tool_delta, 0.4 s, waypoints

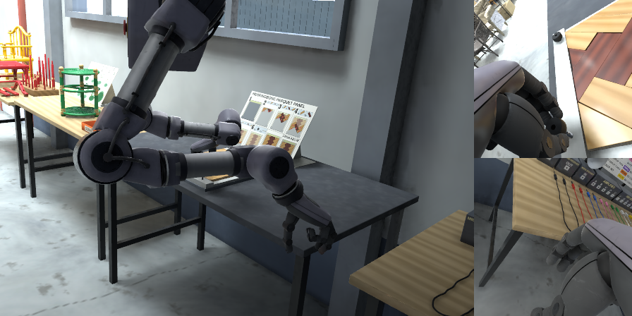R 185 468 861, 0 100 0, 98 0 22, 56, tips 15 11 124, 24 82 125, 5 82 125, -11 40 66, -27 38 59. L -84 536 1529, 0 100 1, 87 1 -50, 18, tips 15 -29 124, 22 -62 125, 5 -63 125, -12 -43 55, -28 -40 51. Base. Camera 613, 2 30 95, 100 -7 0

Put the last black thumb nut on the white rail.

R500500500500500500501t500500500i500500500m500499500r500500500l500500500 L501499514499499500485t501490497i500505498m500506498r500501501l500500500
